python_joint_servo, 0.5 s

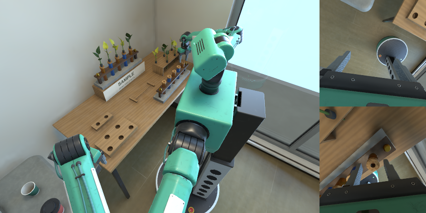R joints 64 109 -82 97 -84 72 -150, 317 -732 1021, 1 0 -100, -68 -73 -1, 54. L joints 6 92 19 128 107 -108 41, 365 432 1222, 0 0 -100, 0 -100 0, 110. Torso joints 731. Base. Camera 66 548 1852, 23 -62 -75, -94 -35 0
right.servo_j([1.118, 1.898, -1.436, 1.687, -1.459, 1.249, -2.615])
right.gripper.move(0.054)
left.servo_j([0.097, 1.602, 0.333, 2.240, 1.874, -1.883, 0.721])
left.gripper.move(0.110)
torso.move(0.731)
base.move(0.000, 0.000, 0.000)

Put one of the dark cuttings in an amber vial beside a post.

right.servo_j([1.163, 1.927, -1.343, 1.699, -1.451, 1.388, -2.617])
left.servo_j([0.096, 1.604, 0.333, 2.240, 1.874, -1.881, 0.721])
